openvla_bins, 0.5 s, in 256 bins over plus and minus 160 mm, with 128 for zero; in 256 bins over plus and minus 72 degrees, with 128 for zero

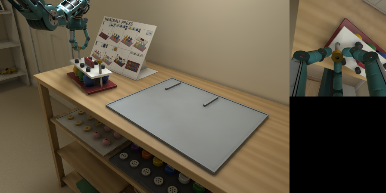R -345 -258 1137, -3 88 47, 69 36 -63, 26, tips 0 -23 152, 17 10 152, -18 11 152. Base. Camera 468, 3 -88 -47

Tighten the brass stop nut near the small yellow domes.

129 128 128 131 49 86 38 128 132 129 127 127 129 130 127 129 128 128 128
